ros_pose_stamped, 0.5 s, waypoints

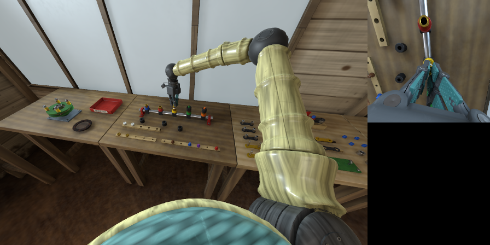R 862 -259 134, 0 1 -100, 58 -82 -1, 7. Head -22 43. Camera 127 -32 665, 67 -28 -69, -38 -93 0
pose: {position: {x: 0.8623, y: -0.2590, z: 0.1335}, orientation: {x: -0.953, y: -0.303, z: -0.003, w: 0.004}}
gripper: {position: 0.0069}
head: {pan: -0.389, tilt: 0.755}

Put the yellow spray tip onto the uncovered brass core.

pose: {position: {x: 0.8623, y: -0.2584, z: 0.1333}, orientation: {x: -0.953, y: -0.303, z: -0.003, w: 0.004}}
gripper: {position: 0.0440}
